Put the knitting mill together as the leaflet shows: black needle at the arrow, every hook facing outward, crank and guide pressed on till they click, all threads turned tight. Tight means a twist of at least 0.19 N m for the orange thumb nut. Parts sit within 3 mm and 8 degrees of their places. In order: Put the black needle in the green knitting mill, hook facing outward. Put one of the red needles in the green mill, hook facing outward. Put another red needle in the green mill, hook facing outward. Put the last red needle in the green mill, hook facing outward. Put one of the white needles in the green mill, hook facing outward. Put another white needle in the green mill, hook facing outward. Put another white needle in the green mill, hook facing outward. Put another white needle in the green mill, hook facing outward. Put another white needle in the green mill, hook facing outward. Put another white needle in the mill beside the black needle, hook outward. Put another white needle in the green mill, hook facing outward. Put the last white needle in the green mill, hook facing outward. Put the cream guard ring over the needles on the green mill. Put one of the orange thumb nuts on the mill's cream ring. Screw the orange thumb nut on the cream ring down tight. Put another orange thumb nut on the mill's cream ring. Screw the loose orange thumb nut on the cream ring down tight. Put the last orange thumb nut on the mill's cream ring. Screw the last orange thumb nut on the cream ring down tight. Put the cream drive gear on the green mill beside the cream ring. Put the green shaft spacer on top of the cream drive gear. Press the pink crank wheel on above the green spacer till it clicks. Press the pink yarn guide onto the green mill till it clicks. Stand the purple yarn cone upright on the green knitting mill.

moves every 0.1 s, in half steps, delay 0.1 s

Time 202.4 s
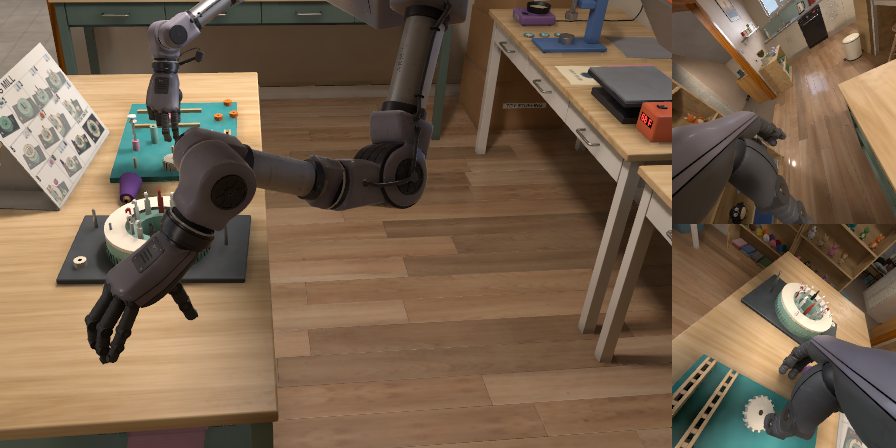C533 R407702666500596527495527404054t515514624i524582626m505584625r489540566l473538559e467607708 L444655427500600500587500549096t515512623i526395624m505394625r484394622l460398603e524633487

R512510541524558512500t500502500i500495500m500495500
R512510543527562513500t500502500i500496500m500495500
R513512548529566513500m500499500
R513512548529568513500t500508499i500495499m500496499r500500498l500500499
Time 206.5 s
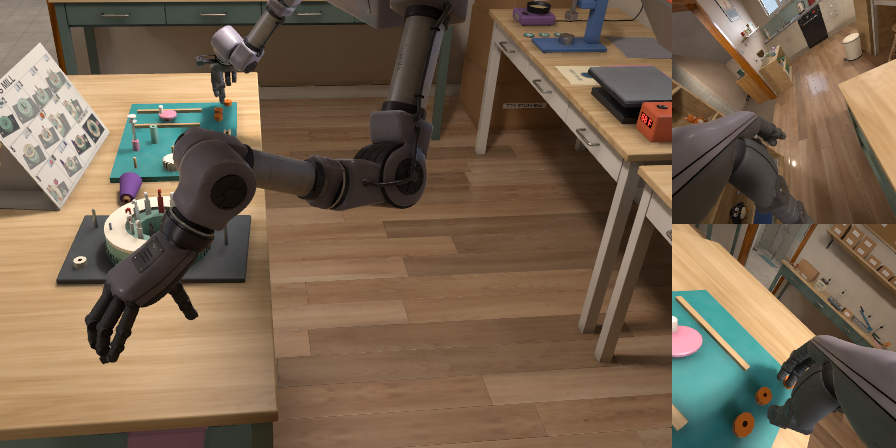C533 R421718754501600500465500594034t515523624i523572625m505571625r489540566l473538560e484613707 L444656427500600500587500549096t515512623i526395624m505394625r484394622l460398603e524633487

R492516503500486503500
R496514501
R497506500
hold
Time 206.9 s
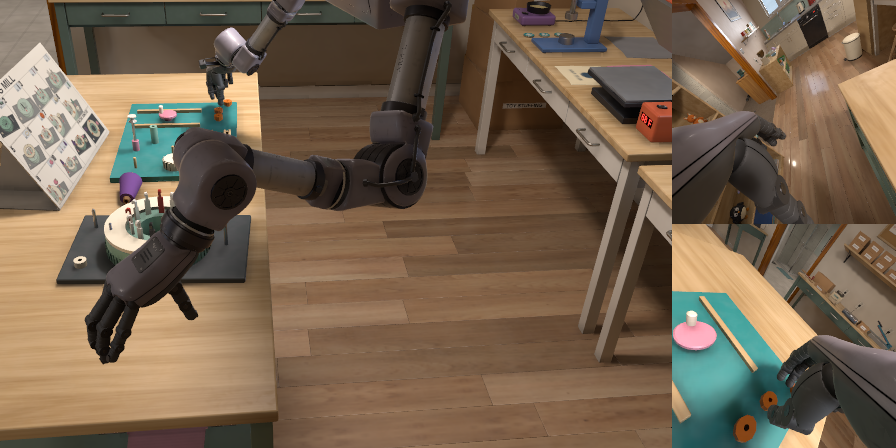C533 R420721755500600500456500590034t515523624i523572625m505571625r489540566l473538560e483616704 L444655426500600500587500549096t515512623i526395624m505394625r484394622l460398603e524633487

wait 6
R499500498
hold
hold
hold
R498520501
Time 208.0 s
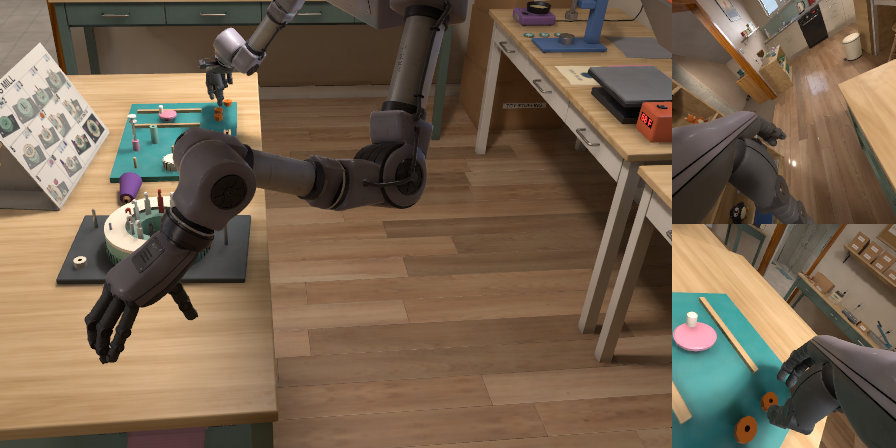C533 R419720755500600500456500590034t515523624i523572625m505571625r489540566l473538560e483616704 L444655427500600500587500549096t515512623i526395624m505394625r484394622l460398603e524633487

R498540501
R500546497
R502534499
R501518502
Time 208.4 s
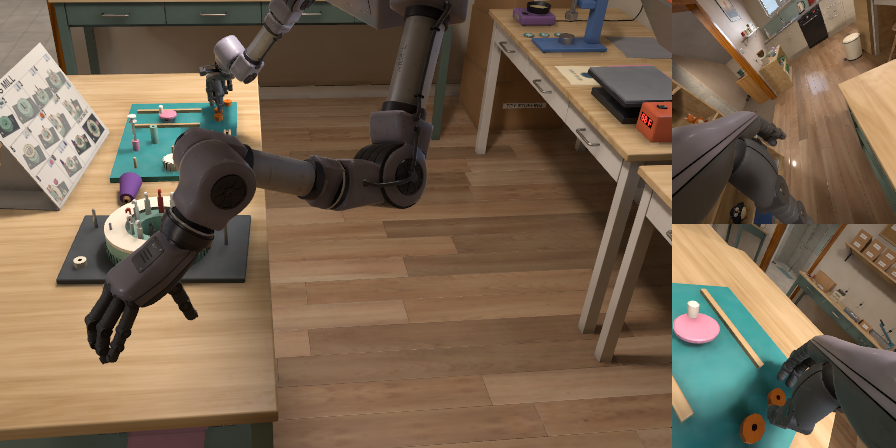C533 R419727755500600500456500590034t515523624i523572625m505571625r489540566l473538560e480624698 L444655426500600500587500549096t515512623i526395624m505394625r484394622l460398603e524633487

hold
hold
hold
hold
